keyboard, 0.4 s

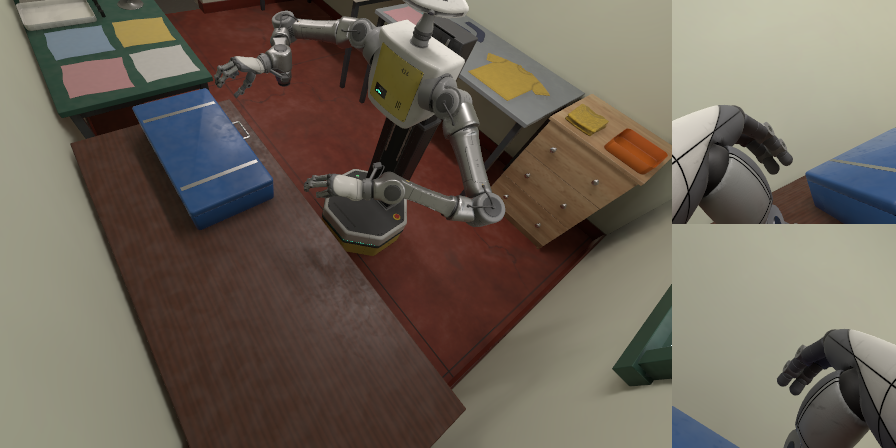R -289 704 985, -60 67 -43, -54 -74 -39, 69, tips 12 8 134, 25 93 135, 7 93 135, -11 43 71. L 44 752 602, -66 72 22, 75 62 24, 59, tips 12 -13 134, 26 -88 135, 7 -89 135, -11 -43 72. Base. Camera 1776, 12 84 53, 99 -14 0

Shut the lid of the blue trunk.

esc
